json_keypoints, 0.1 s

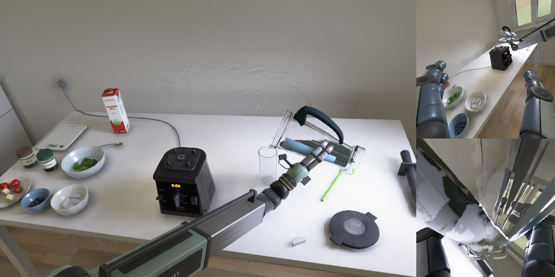R 247 -969 190, -6 -87 48, -64 41 66, 84, tips 0 -52 145, 12 51 146, -12 47 146. L 592 35 340, -3 -100 -7, -93 5 -37, 126, tips 0 75 145, 12 -74 147, -12 -74 147. Camera -348 -265 881, 74 -36 -57, -51 -85 -12
{"right": {"points": [253.8, -864.0, 131.6, 280.2, -990.0, 155.5, 213.8, -947.6, 224.0], "thumb": [0.0, -52.1, 145.1], "index": [11.5, 51.5, 146.4], "middle": [-11.5, 47.3, 146.4]}, "left": {"points": [595.2, 154.7, 348.2, 524.3, 38.8, 312.4, 659.7, 31.3, 366.9], "thumb": [0.0, 75.2, 145.4], "index": [11.5, -74.1, 146.5], "middle": [-11.5, -74.1, 146.5]}}

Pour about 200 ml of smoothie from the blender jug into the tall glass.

{"right": {"points": [252.9, -865.1, 138.4, 275.6, -987.3, 169.5, 220.1, -949.4, 229.1], "thumb": [0.0, -25.3, 142.6], "index": [11.5, 31.8, 145.6], "middle": [-11.5, 26.6, 144.6]}, "left": {"points": [594.9, 155.3, 348.2, 524.1, 39.4, 312.5, 659.4, 32.0, 367.0]}}
